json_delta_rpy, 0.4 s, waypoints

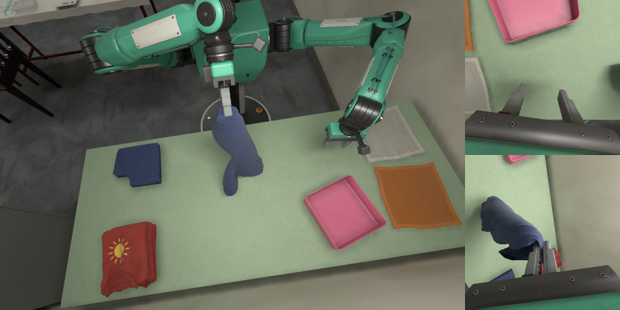R 590 -57 503, 57 -1 -82, 82 0 57, 5. L 620 317 235, 0 0 -100, -17 -99 0, 55. Base. Camera 916 -61 947, -41 0 -91, 14 99 -6

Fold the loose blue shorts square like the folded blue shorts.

{"right": {"position": {"x": -0.2, "y": 0.0, "z": 0.4}, "rotation": {"roll": 0.0, "pitch": -0.1, "yaw": 0.0}, "grip": 0.06}, "left": {"position": {"x": -0.1, "y": 0.1, "z": 0.1}}}
